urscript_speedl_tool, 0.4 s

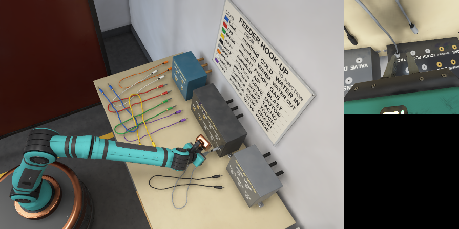R 190 1267 576, 59 66 47, -63 0 78, 26. Camera 1352, 2 85 53, 100 -3 0

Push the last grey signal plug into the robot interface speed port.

speedl(in_tool([0.065, 0.045, -0.039, -0.59, -0.03, -0.49]), a=5)
rq_move(194)
